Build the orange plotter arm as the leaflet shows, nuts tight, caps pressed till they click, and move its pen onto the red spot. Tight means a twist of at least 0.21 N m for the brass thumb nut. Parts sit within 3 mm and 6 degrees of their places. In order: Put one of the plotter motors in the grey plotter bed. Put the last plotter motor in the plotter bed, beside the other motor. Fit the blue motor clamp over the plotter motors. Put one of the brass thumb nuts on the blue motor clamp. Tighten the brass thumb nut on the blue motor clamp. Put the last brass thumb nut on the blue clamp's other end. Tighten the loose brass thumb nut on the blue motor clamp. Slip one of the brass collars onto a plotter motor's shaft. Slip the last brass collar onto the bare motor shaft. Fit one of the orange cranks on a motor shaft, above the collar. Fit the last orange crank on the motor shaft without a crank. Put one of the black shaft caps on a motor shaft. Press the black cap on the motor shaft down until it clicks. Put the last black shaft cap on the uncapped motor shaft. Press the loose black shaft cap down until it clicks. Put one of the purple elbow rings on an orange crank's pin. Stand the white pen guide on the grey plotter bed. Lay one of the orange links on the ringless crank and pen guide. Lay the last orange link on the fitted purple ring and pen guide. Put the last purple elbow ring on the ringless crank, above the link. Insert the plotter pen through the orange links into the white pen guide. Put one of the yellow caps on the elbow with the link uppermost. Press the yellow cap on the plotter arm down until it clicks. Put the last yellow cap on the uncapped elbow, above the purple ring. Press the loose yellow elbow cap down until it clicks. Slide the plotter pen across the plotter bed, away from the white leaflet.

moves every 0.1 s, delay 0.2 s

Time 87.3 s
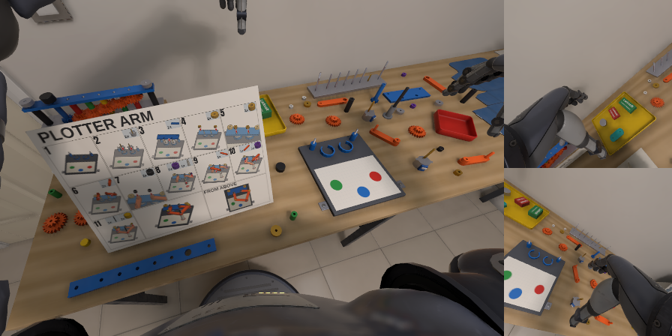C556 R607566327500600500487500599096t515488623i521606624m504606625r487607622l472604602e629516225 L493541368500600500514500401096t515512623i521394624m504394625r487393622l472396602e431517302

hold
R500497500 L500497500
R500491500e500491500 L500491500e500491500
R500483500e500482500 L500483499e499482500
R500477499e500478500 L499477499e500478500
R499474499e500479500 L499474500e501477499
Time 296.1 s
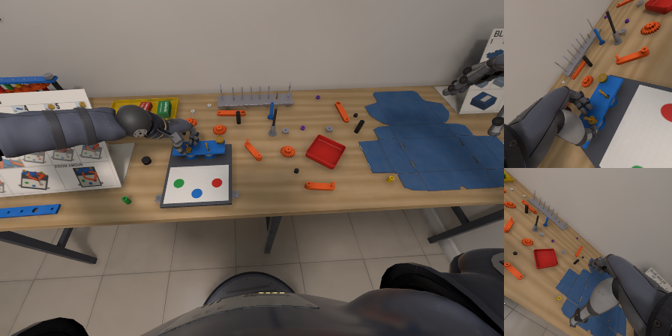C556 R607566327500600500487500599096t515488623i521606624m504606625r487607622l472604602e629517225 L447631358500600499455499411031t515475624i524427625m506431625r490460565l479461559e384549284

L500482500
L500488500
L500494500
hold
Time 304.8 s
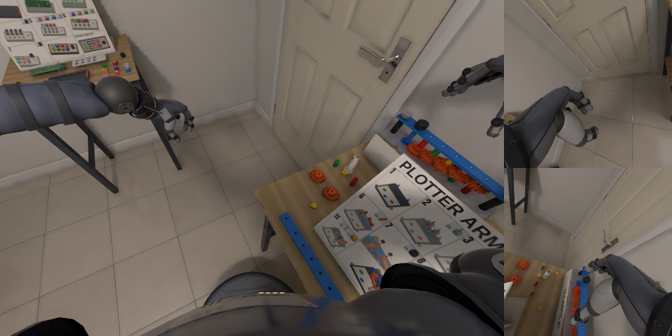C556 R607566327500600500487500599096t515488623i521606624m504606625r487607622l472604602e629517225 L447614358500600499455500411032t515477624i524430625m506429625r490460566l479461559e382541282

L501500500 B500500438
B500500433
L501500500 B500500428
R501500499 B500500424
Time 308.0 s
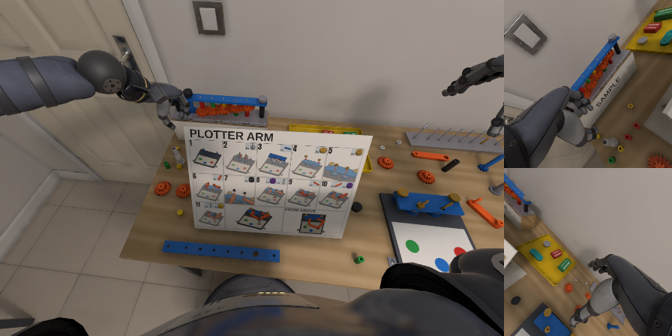C556 R607566327500600500487500599096t515488623i521606624m504606625r487607622l472604602e629517226 L447600358500600500455500411032t515477624i524429625m506429625r490460566l479461559e381535280

hold
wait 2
L500500500500499499500
L501500500499498498500
L502499500498496498500
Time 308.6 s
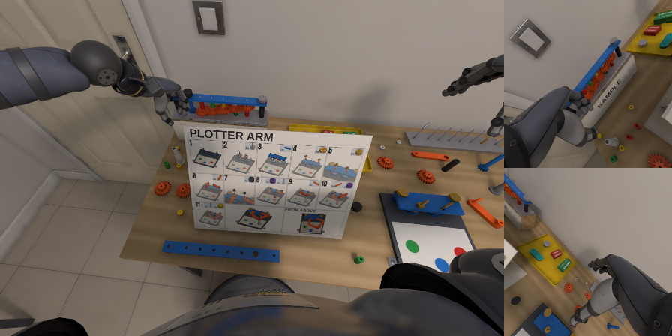C556 R607566327500600500487500599096t515488623i521606624m504606625r487607622l472604602e629517226 L447598358500600499455499411032t515477624i524429625m506429625r490460566l479461559e381534279

L503499501498494497500
L504499502497492495500
L504499501496491494500
L504498501495490493500
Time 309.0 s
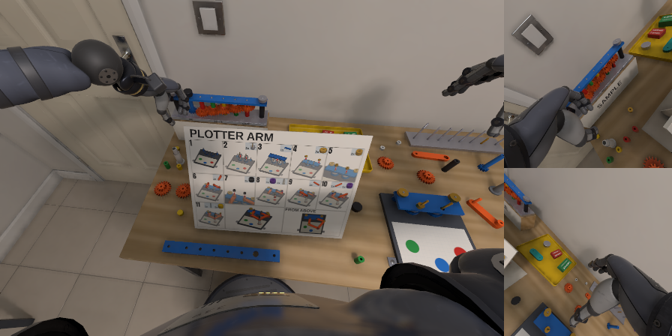C556 R607566327500600500487500599096t515488623i521606624m504606625r487607622l472604602e629517226 L448598358503600498459499409032t515477624i524429625m506429625r490460566l479461559e381534280

L505498502495488492500
L507498503494486491500
L508498503493485490500
L508497504493483489500
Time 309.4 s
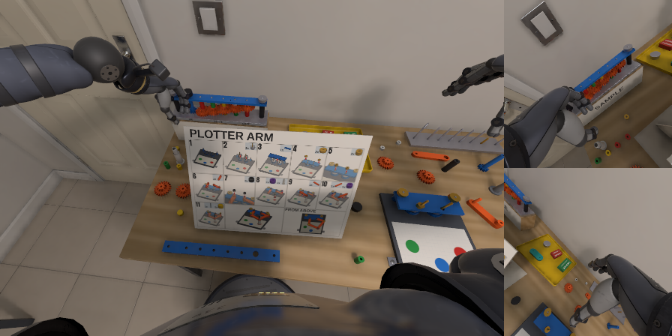C556 R607566327500600500487500599096t515488623i521606624m504606625r487607622l472604602e629517226 L450597358515598492475496403032t515477624i524429625m506429625r490460566l479461559e382535281

L508496504492481488500
L508496504491480487500
L508496505491479487500
L509496507491478486500e503507505
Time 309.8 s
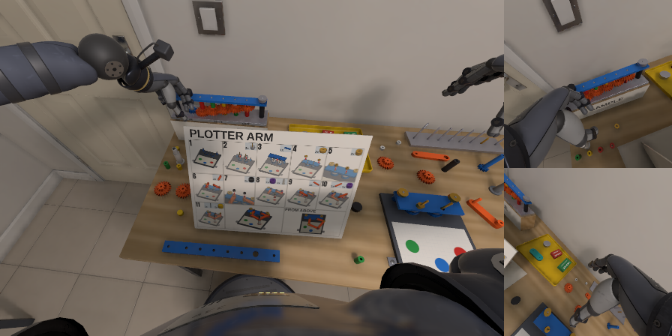C556 R607566327500600500487500599096t515488623i521606624m504606625r487607622l472604602e629517226 L455595360535593487500487401032t515477624i524429625m506429625r490460566l479461559e383536282

L509496507490476485500e503508505
L508496507488475485500e504505505
L507495508488474485500e505505506
L507495509488473484500
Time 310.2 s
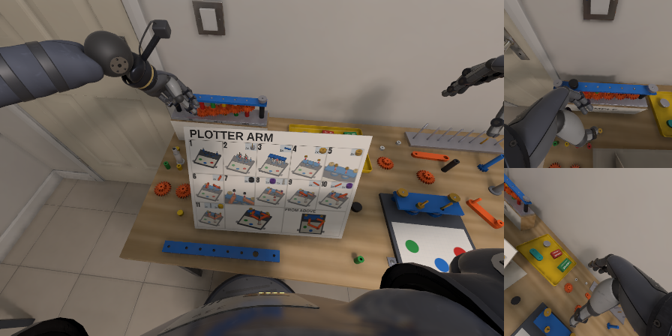C556 R607566327500600500487500599096t515488623i521606624m504606625r487607622l472604602e629517226 L459594362555583489525472407032t515477624i524429625m506429625r490460566l479461559e385538284

L507496509487472484500
L506496509486471484500
L504497509486471484500e504509505
L503498509485470483500
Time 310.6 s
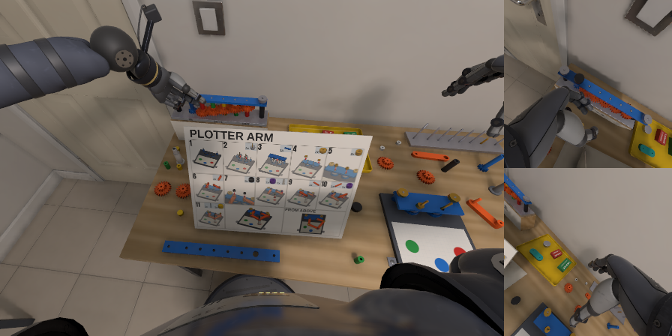C556 R607566327500600500487500599096t515488623i521606624m504606625r487607622l472604602e629517226 L463591367577564505551444435032t515477624i524429625m506429625r490460566l479461559e387540287

L503499509484469483500
L502499508484469484500e506505506
L501500507483469484500e505508505
L501501505483468484500e505508505
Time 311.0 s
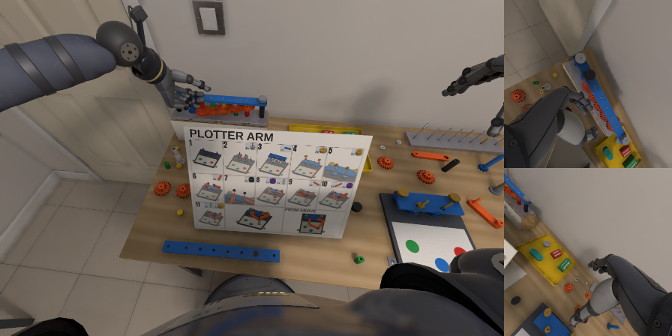C556 R607566327500600500487500599096t515488623i521606624m504606625r487607622l472604602e629517226 L465589371583549526555422471032t515477624i524429625m506429625r490460566l479461559e389542289

L500502505482468485500e505506504
L499503503482469485500e506508506
L500503502482469486500
L500505500481468487500e507506506
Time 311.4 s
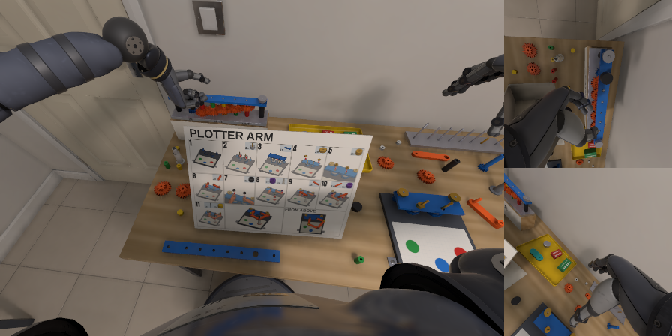C556 R607566327500600500487500599096t515488623i521606624m504606625r487607622l472604602e629517226 L465589376572540557533408522032t515477624i524429625m506429625r490460566l479461559e391545291

L500506499480469487500e506509505
L500505498481470487500e505508504
L501506496481470488500e505506504
L501506494480471489500e505508503
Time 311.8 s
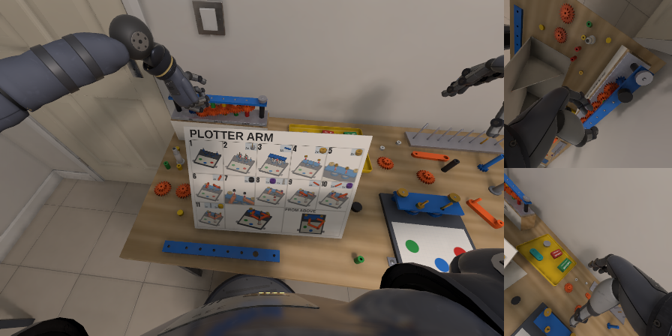C556 R607567327500600500487500599096t515488623i521606624m504606625r487607622l472604602e629517226 L464591377548547574495417556032t515477624i524429625m506429625r490460566l479461559e394549293

L502505493480472490500e505507503
L503505493481472491500e505506503
L503504492481473491500e505508503
L503504492481475491500e504508502
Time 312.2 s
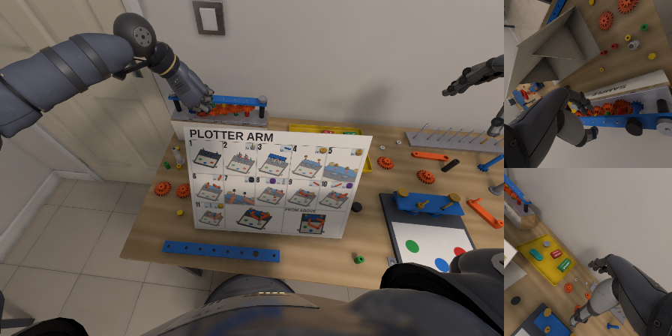C556 R607566327500600500487500599096t515488623i521606624m504606625r487607622l472604602e629517226 L464595374524564573454441566032t515477624i524429625m506429625r490460566l479461559e396552295

L504504491482476492500e504504503
L505503491482477494500e505504503
L505501492482479494500e505507502
L505501492483480494500e504506502
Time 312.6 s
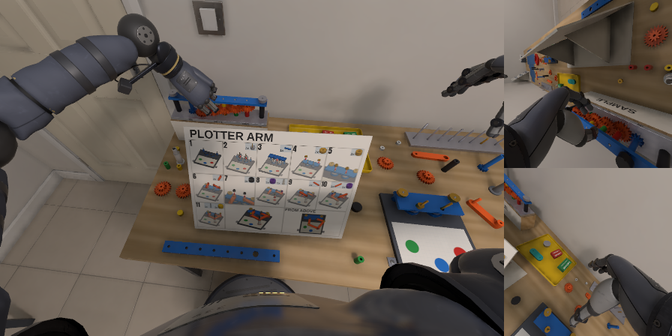C556 R607566327500600500487500599096t515488623i521606624m504606625r487607622l472604602e629517226 L465597370506581558423467555032t515477624i524429625m506429625r490460566l479461559e398555296

L505501491484481495500e503506501
L505500492486483496500e503506501
L505501493486484496500
L505500494487486497500
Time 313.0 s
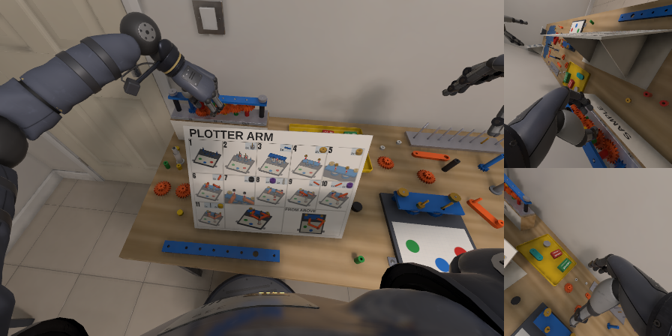C556 R607566327500600500487500599096t515488623i521606624m504606625r487607622l472604602e629517226 L467598366499592538408484537032t515477624i524429625m506429625r490460566l479461559e400557297

L505499495489487498500
L504499495490489498500e503506501
L503499495491491498500e503507501
L503500496492492498500
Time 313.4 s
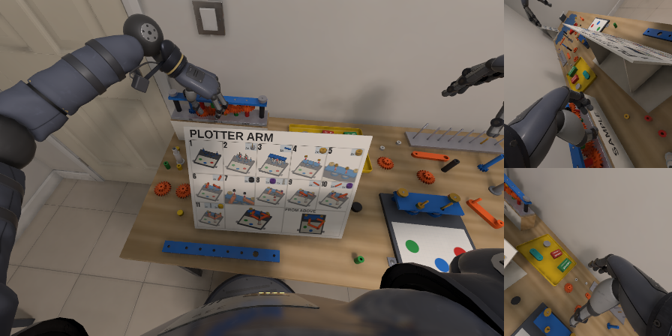C556 R607566327500600500487500599096t515488623i521606624m504606625r487607622l472604602e629517226 L469598362498598518402495516032t515477624i524429625m506429625r490460566l479461559e402558298

L503499497494493498500
L502499498495495499500
L501500498497497499500
L501500499498498500500
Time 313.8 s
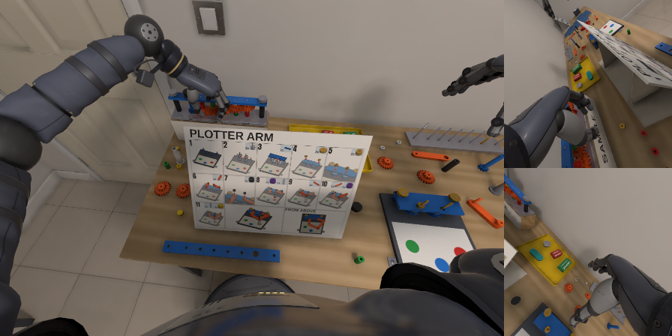C556 R607566327500600500487500599096t515488623i521606624m504606625r487607622l472604602e629517226 L471598360499600504400499503032t515477624i524429625m506429625r490460566l479461559e402560298

hold
hold
hold
L500507500
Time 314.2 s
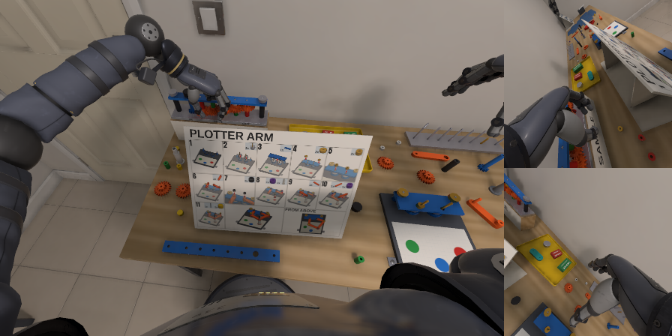C556 R607566327500600500487500599096t515488623i521606624m504606625r487607622l472604602e629517226 L471598359500600500400500498032t515477624i524429625m506429625r490460566l479461559e403560298

L499516500
L499528500
L500538500
L500544500
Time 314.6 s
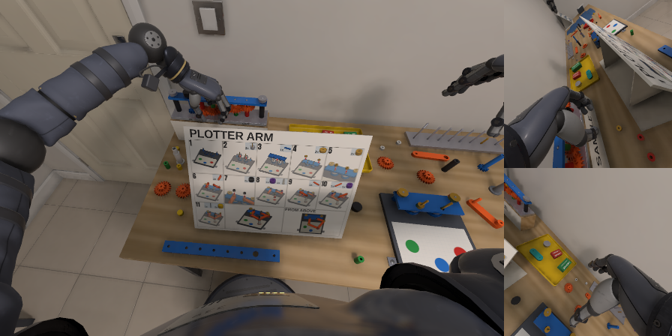C556 R607566327500600500487500599096t515488623i521606624m504606625r487607622l472604602e629517226 L471603359500600500400500498032t515477624i524429625m506429625r490460566l479461559e403562298

L500544500501500499500
L500538500
L500529500
L500518499
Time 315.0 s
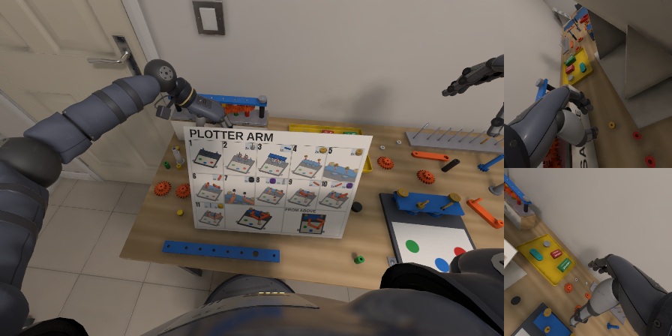C556 R607566327500600500487500599096t515488623i521606624m504606625r487607622l472604602e629517226 L471622359500600500400500498032t515477624i524429625m506429625r490460566l479461559e404570297

L500509499
hold
hold
hold
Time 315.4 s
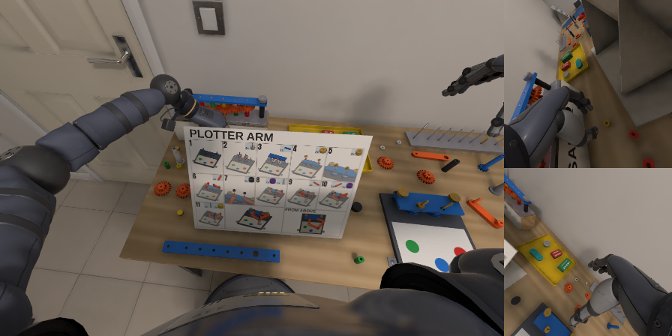C556 R607566327500600500487500599096t515488623i521606624m504606625r487607622l472604602e629517226 L471629359501600500400501498032t515477624i524429625m506429625r490460566l479461559e405575296

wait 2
L499503498
L499508496
L499515495
L499520496500500501500
L499524497
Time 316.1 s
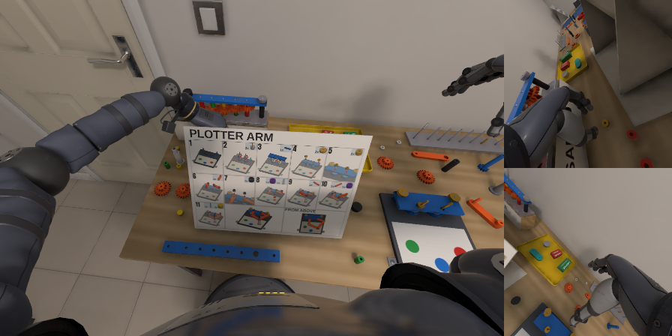C556 R607566327500600500487500599096t515488623i521606624m504606625r487607622l472604602e629517226 L471630358500600500400500498032t515477624i524429625m506429625r490460566l479461559e404575295

L500525498
L500521499
L500516500
L500510500
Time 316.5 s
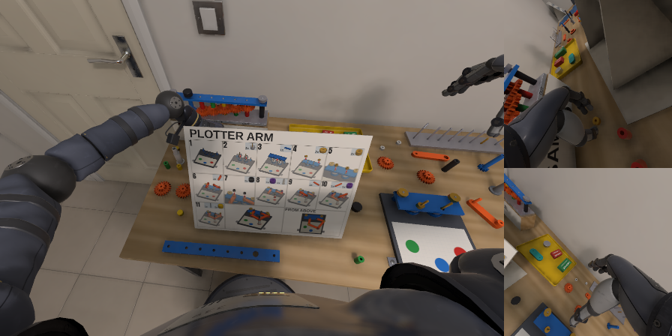C556 R607566327500600500487500599096t515488623i521606624m504606625r487607622l472604602e629517226 L471640357500600500400500498032t515477624i524429625m506429625r490460566l479461559e405580294

L500506500
L499502500500500500500
Lt500497500m500501500
Lt501491499i499503500m500504499r500500498l500499498
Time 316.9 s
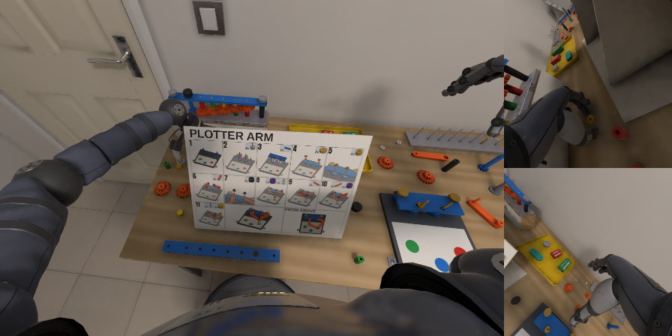C556 R607566327500600500487500599096t515488623i521606624m504606625r487607622l472604602e629517226 L471645357500600500400500498032t515477624i524430625m506430625r490460566l479461559e407582294

Lt501486497i499506499m500506498r500500497l501500497
Lt501487497m500506498l501500497
Lt501491498i500507499m500505499r500500497l501499498
L499500500r500500497l501500498
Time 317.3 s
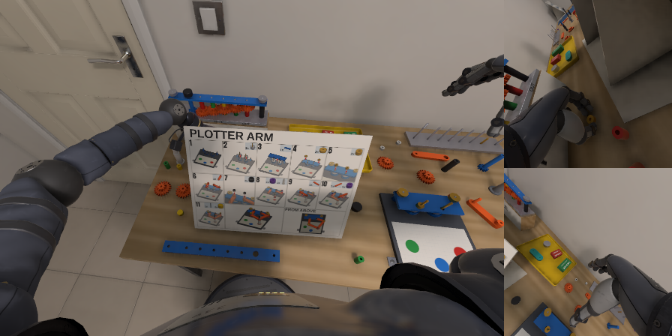C556 R607566327500600500487500599096t515488623i521606624m504606625r487607622l472604602e629517226 L471645357500600500400500498023t515470623i523431625m506433624r490460564l479461558e407582294

Li500504500m500503500l500500498
Lt500496499i499504499m500504499r500500497l500500498
Lt500495499l500500498
Lt500494498i500504499r500499497l500499498
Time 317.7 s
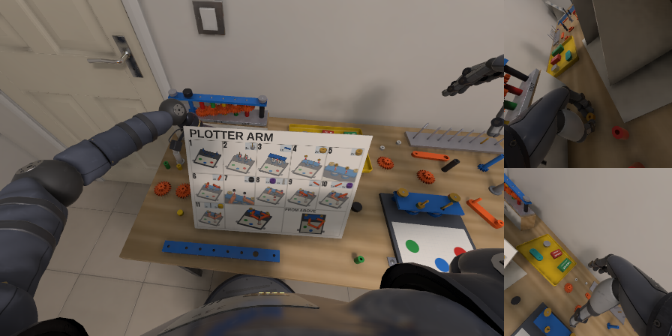C556 R607566327500600500487500599096t515488623i521606624m504606625r487607622l472604602e629517226 L471645357500600500400500498011t516463622i523436624m506437623r490460561l479460555e407582294

Lm500503500l500499498
hold
Lm500504499r500499499l500499499
L500499500t500494499i499504500l500499499
L500497500r500499499
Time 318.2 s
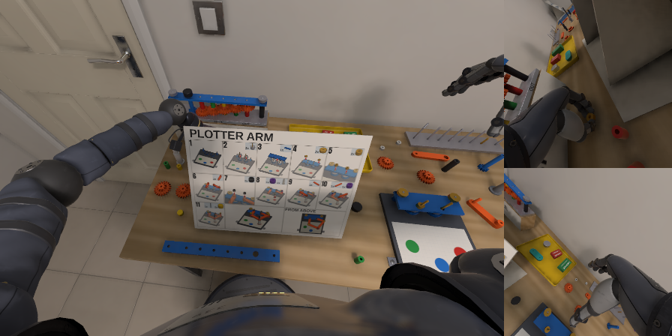C556 R607566327500600500487500599096t515488623i521606624m504606625r487607622l472604602e629517226 L471645357500600500400500498010t516462622i524437624m506438624r490459557l478459552e407582294

L497492500500499500500t500493498i499504499m500504499r499499499
L493485499500497500500t501491498i499505499m500505499
L484471497500493500500t501491497r500499499
L475459495500489500500i499505499m500506498
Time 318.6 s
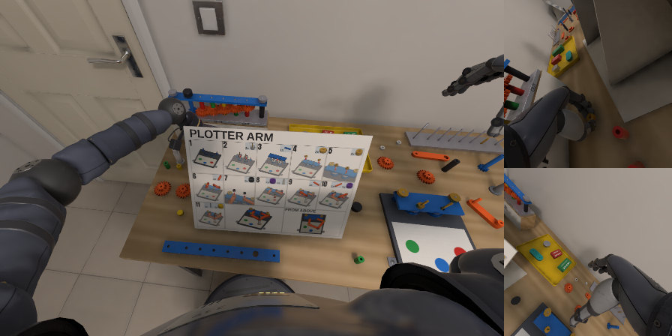C556 R607566327500600500487500599096t515488623i521606624m504606625r487607622l472604602e629517225 L470643357500600500400500497010t516463623i523438625m506438624r490458556l478458551e406581293

L469452494500487500500t500490497i499506498m500507498
L468453494499486499500
L472461494499487499500
L478471495500490500500
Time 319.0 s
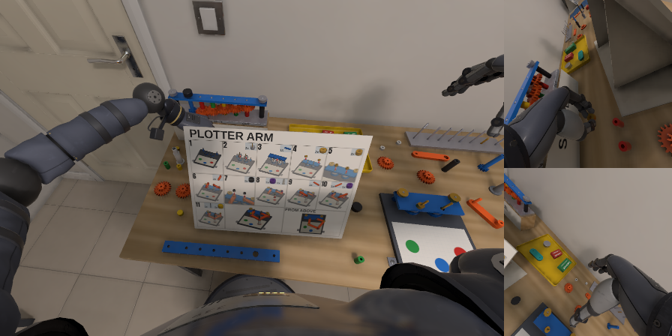C556 R607566327500600500487500599096t515488623i521606624m504606625r487607622l472604602e629517226 L460627355499600501402499482009t516462623i523438625m506439625r490457556l478458551e393573288

L487485498500494500500i500504499
L494496500m500502500
Lt499507504i501499502m500501502r500502510l501503509
Lt499506504i501499502
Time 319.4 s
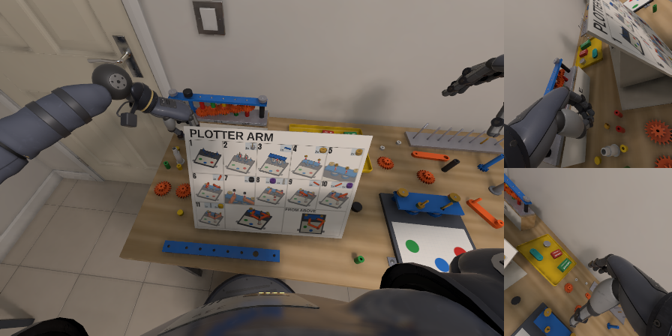C556 R607566327500600500487500599096t515488623i521606624m504606625r487607622l472604602e629517226 L450614353500600501405500467000t516454621i523443623m506445623r490457556l478458551e384567282

Lt499504503i501501502m500502502
L500500499t500498501i500504501m500504501
Li500506500
Lt500497499i499503499m500502499
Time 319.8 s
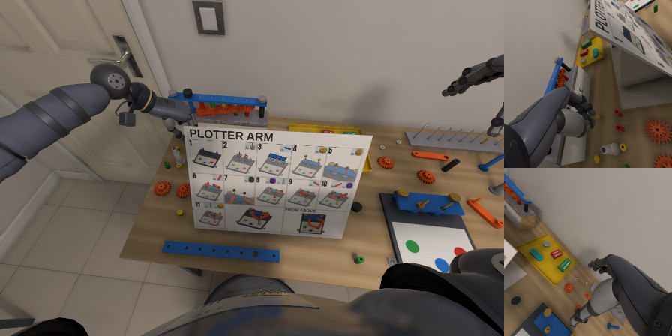C556 R607566327500600500487500599096t515488623i521606624m504606625r487607622l472604602e629517226 L450614353500600500406500467001t515460624i524443626m506446625r490459565l479461559e384567282

Lt501491497i499505498m499505498r500500499l500499498
Lt501485495i498507497m499507496r500500497l501500497
L500501501501501500500t501491497i499504498m500505497l501500497
L501503503503503499500t500496499i500502500m500502499r500500497l501500497
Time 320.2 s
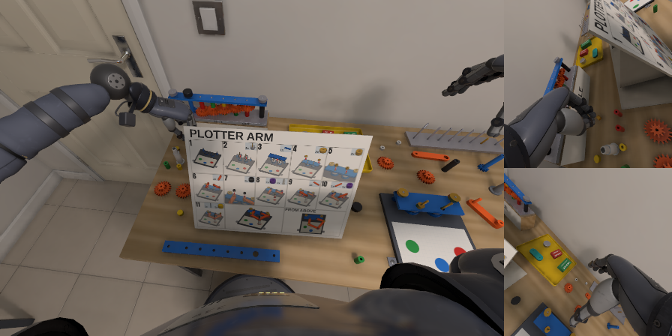C556 R607566327500600500487500599096t515488623i521606624m504606625r487607622l472604602e629517226 L450614353500600500406500467000t515457624i523448625m506449626r490459565l479461559e384567282

L501506506507507497500t500497499r500500497
L501512510512512495500i500502499l500499498
L502516513516515493500r500499498
L502519515517517491500r500499500l500499500
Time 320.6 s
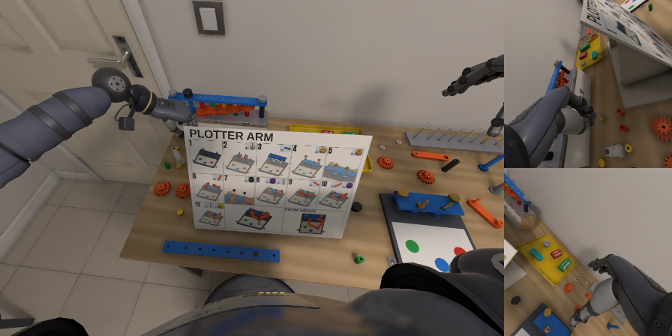C556 R607566327500600500487500599096t515488623i521606624m504606625r487607622l472604602e629517226 L450616356503600508403505475000t515457624i524448626m506449626r490459561l479461555e384569281

L502520517517517490500
L502520517516516488500
L501519516514515488500
L500518514511512490500
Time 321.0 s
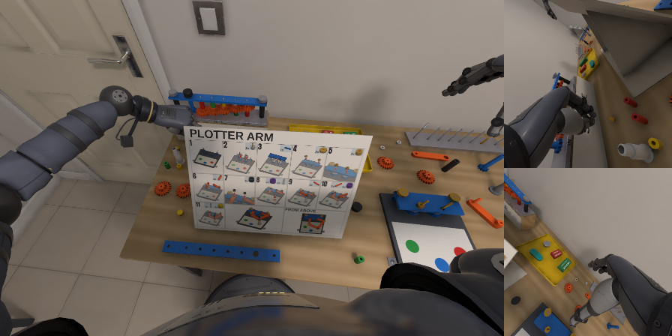C556 R607566327500600500487500599096t515488623i521606624m504606625r487607622l472604602e629517226 L452624363522593529403522504000t515457624i524448625m506449626r490459561l479460555e388579281

L501516510508508493500
L501514505505504496500
L500513501
L500517500
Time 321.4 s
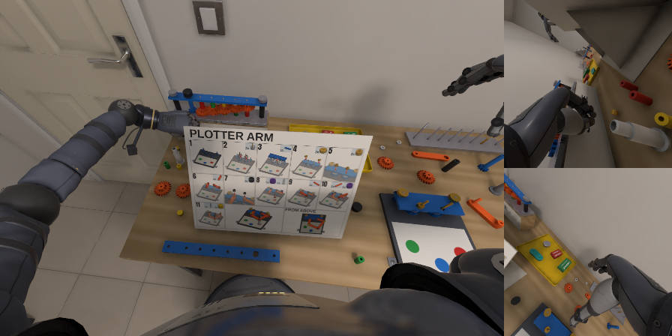C556 R607566327500600500487500599096t515488623i521606624m504606625r487607622l472604602e629517225 L453631369540584537409534523000t515457624i524448625m506449626r490458561l479460555e397587284

L500520500
L500519500
L500515500
L500510500
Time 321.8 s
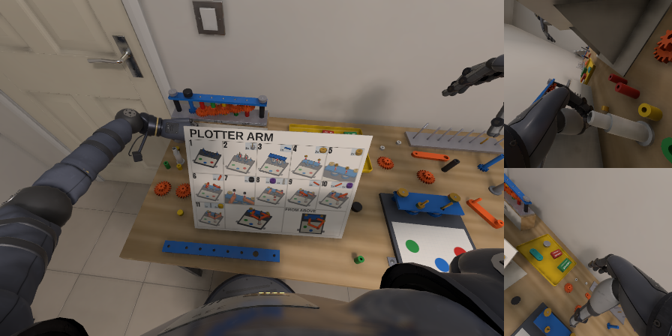C556 R607566327500600500487500599096t515488623i521606624m504606625r487607622l472604602e629517226 L453638369541583538409534523000t515457624i524448625m506449626r490458561l479460555e400590285

L500506500
hold
hold
L500499499
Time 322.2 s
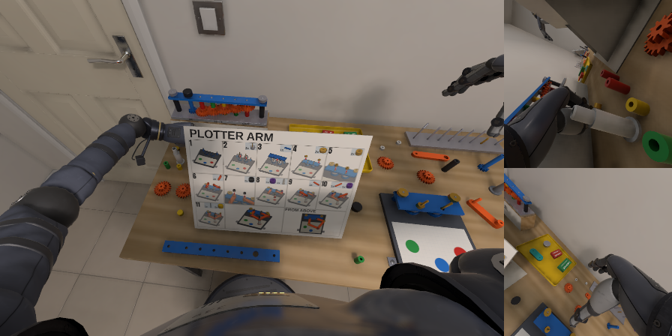C556 R607566327500600500487500599096t515488623i521606624m504606625r487607622l472604602e629517226 L453643369541583538409534523000t515457624i524448625m506449626r490458561l479460555e402592285

L501499498
L502499497499501501500
L503499497498501501500
L503498497498501501500
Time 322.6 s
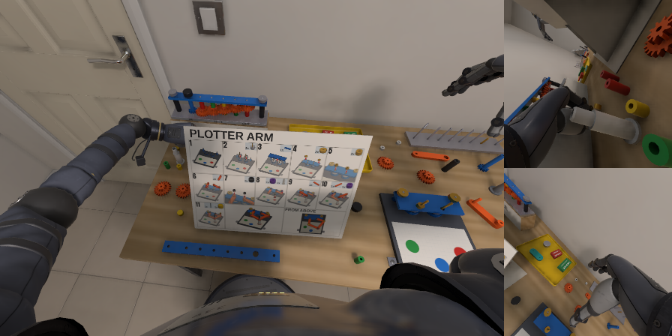C556 R607566327500600500487500599096t515488623i521606624m504606625r487607622l472604602e629517226 L454643369541583538409534523000t515457624i524448625m506449626r490458561l479460555e402592285

L503498496499501502500
L504498496499500502500
L504499496498500501500
L503499496498501501500
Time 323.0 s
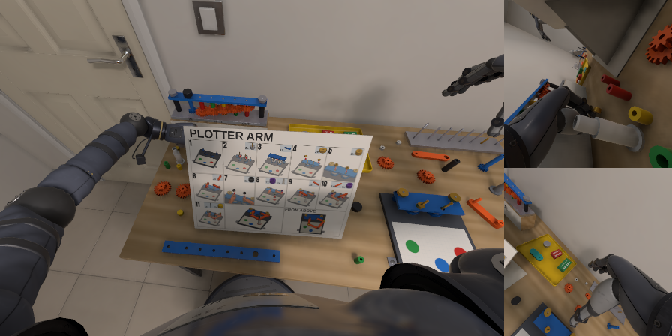C556 R607566327500600500487500599096t515488623i521606624m504606625r487607622l472604602e629517225 L455642367539585535408532524000t515457624i524448625m506449626r490458561l479460555e401591284

L503498497499501501500
L503499497499500501500
L502499498499500501500
hold
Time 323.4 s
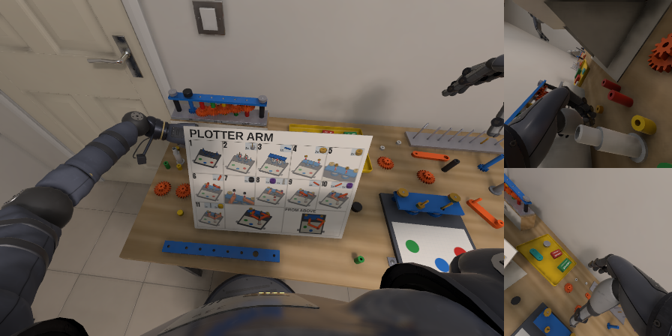C556 R607566327500600500487500599096t515488623i521606624m504606625r487607622l472604602e629517226 L457642365538586533408531524000t515457624i524448625m506449626r490458561l479460555e400591284

L500499500
L500497500
L500493500
L500488500
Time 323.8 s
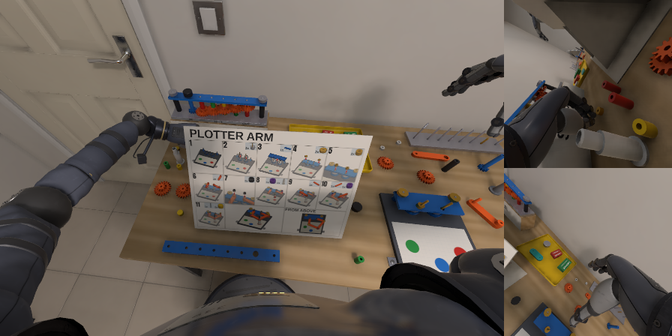C556 R607566327500600500487500599096t515488623i521606624m504606625r487607622l472604602e629517226 L457642365537587532408531524000t515457624i524448625m506449626r490458561l479460555e400590284

L500485500
L500490500
L500497499499500501500
hold
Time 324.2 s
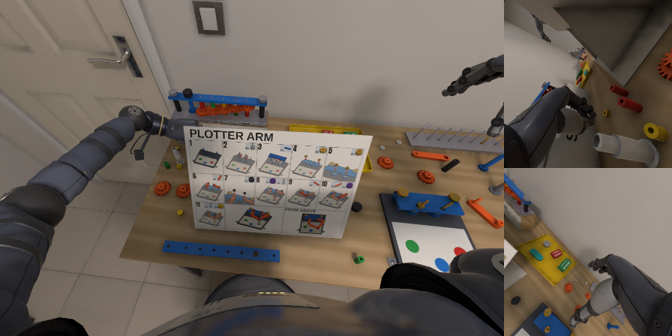C556 R607566327500600500487500599096t515488623i521606624m504606625r487607622l472604602e629517226 L457636365537587533408531524000t515457624i524448625m506449626r490458561l479460555e398589284

L500500500500500500500
L500499500500500500500
L502494499497498504500t500502500i500497501m500497500r500501501l500500501
L504489497493495509500t500512500i500489501m500488500r500501503l500501502
L507488495488492512500t500519500i501485500m500481500r500501505l500502503
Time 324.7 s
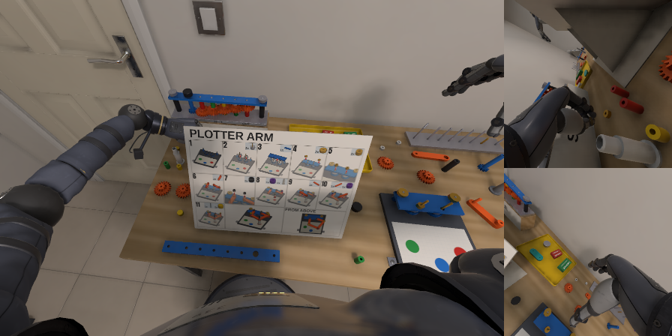C556 R607566327500600500487500599096t515488623i521606624m504606625r487607622l472604602e629517226 L457636365536588532408530523000t515457624i524448625m506449626r490458561l479460555e398588284

L509491495485491514500t500517500i500485500l500502503
L509492495483490515500l500500502
L508493495484489514500i499496500
L506495497488491510500l500499501
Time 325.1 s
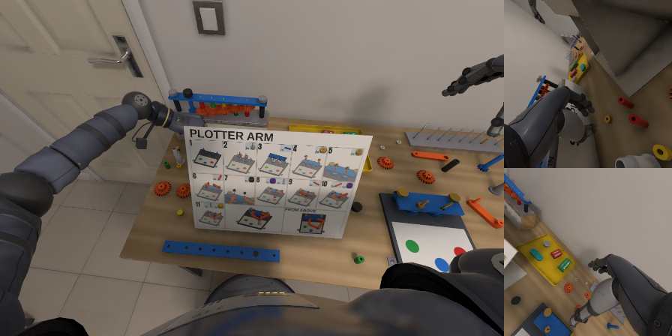C556 R607566327500600500487500599096t515488623i521606624m504606625r487607622l472604602e629517226 L459632363518597519402516509025t515473624i525434625m506432626r491460565l479462558e396581288

L504497498491494506500
L502498499
hold
hold
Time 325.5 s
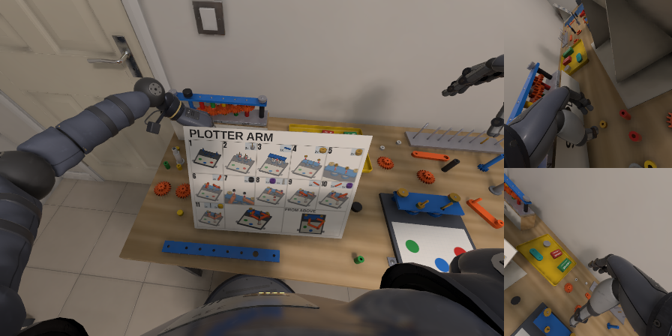C556 R607566327500600500487500599096t515488623i521606624m504606625r487607622l472604602e629517226 L461630361501600502400501495032t515476624i524430626m506429626r491460566l479461559e400574293

L500497499500498500500
L500495499500496500500
L499495500500495500500
L498497501500494500500
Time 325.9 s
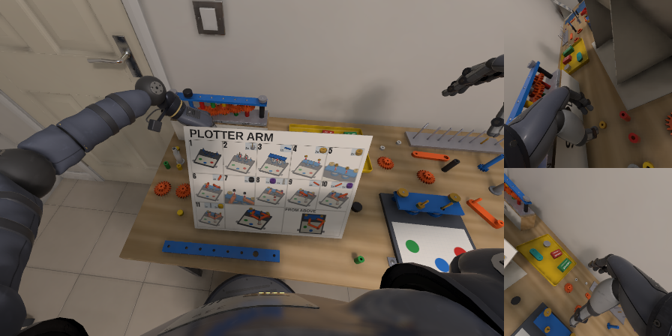C556 R607566327500600500487500599096t515488623i521606624m504606625r487607622l472604602e629517226 L461629360500600500400500493032t515477624i524430625m506429626r491460566l478461559e400574293

L499500500500496500500
L500502500
hold
hold
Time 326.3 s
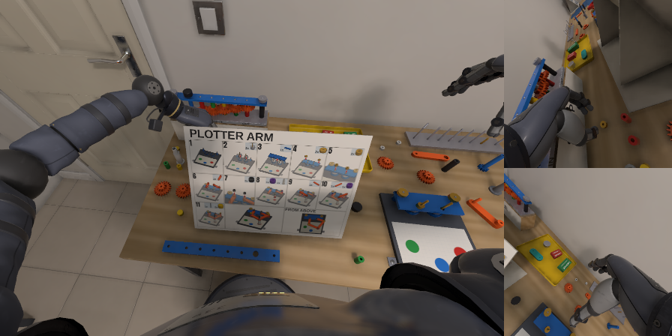C556 R607566327500600500487500599096t515488623i521606624m504606625r487607622l472604602e629517226 L461628360500600500401500485032t515477624i524430625m506429626r491460566l478461559e398573292

hold
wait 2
L500504500
L500509501
L500516501
